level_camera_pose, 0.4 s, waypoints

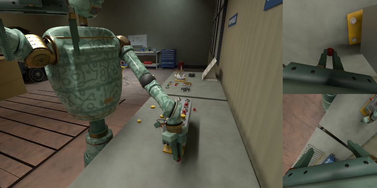R -201 12 313, 0 100 0, 88 0 47, 110. L 138 470 491, 11 98 -18, 79 2 62, 18. Base. Camera 1395, -1 34 94, 100 4 0
R450503328500600500588500547110 L535617373511598482579502562018 B500500500

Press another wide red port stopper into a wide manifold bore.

L540584388511598482579502561000
